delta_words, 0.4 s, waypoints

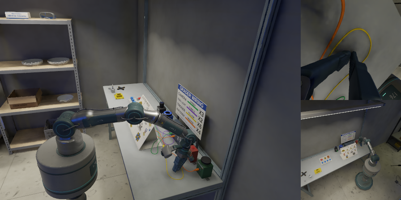R 195 946 937, -29 94 -18, -80 -34 -50, 3. Base. Camera 957, 1 43 90, 100 -3 0

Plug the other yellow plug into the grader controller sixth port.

R left 44 down 2 near 46 tipaway 0 open 3
